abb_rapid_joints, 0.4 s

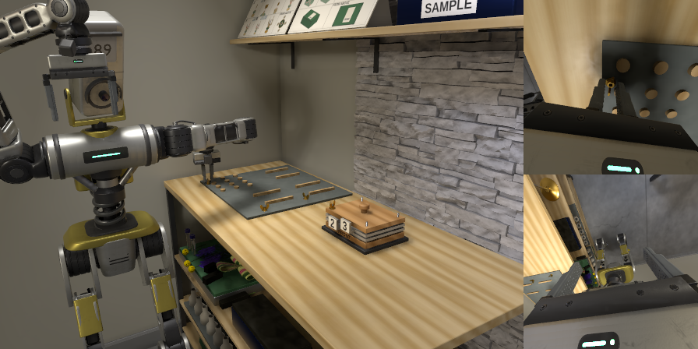R joints 157 13 -115 75 -27 105 -125, 337 -52 452, 0 0 -100, 0 -100 0, 110. L joints 97 106 92 90 -88 -81 -26, -329 445 34, 0 0 -100, 18 98 0, 20. Torso joints 407. Base. Camera 1311 -124 571, -85 43 -29, 46 89 -4
T_ROB_R: MoveAbsJ [157.1,12.8,-115.2,74.5,-27.1,104.9,-125.0], vmax, fine, tool0;
T_ROB_R: g_MoveTo 110.0;
T_ROB_L: MoveAbsJ [97.4,105.8,91.7,89.7,-88.1,-81.2,-25.8], vmax, fine, tool0;
T_ROB_L: g_MoveTo 20.0;
Set_torso [407.4];
Set_base [0.0,0.0,0.0];

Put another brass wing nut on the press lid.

T_ROB_L: MoveAbsJ [97.4,105.9,91.7,89.6,-88.1,-81.0,-25.8], vmax, fine, tool0;
T_ROB_L: g_MoveTo 0.0;
